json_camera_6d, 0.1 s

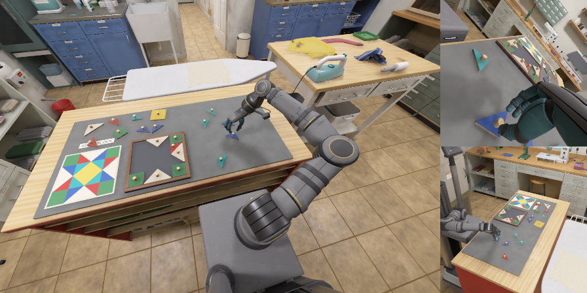R 65 -77 691, -3 58 81, -97 18 -16, 22, tips 12 22 105, 18 56 106, 3 57 106. Base. Head -14 54. Camera 574, 0 -58 -81
{"arm": {"position": [0.065, -0.077, 0.691], "rotation": [0.243, 0.794, -0.558, -0.970, 0.182, -0.163], "gripper": 0.022, "thumb": [0.012, 0.022, 0.105], "index": [0.018, 0.056, 0.106], "middle": [0.003, 0.057, 0.106]}, "base": [0.000, 0.000, 0.000], "head": [-0.250, 0.951]}

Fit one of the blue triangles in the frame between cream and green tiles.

{"arm": {"position": [0.064, -0.067, 0.706], "rotation": [0.243, 0.793, -0.558, -0.970, 0.182, -0.163], "gripper": 0.020, "thumb": [0.012, 0.024, 0.105], "index": [0.018, 0.054, 0.106], "middle": [0.004, 0.056, 0.106]}, "base": [0.000, 0.000, 0.000], "head": [-0.250, 0.950]}
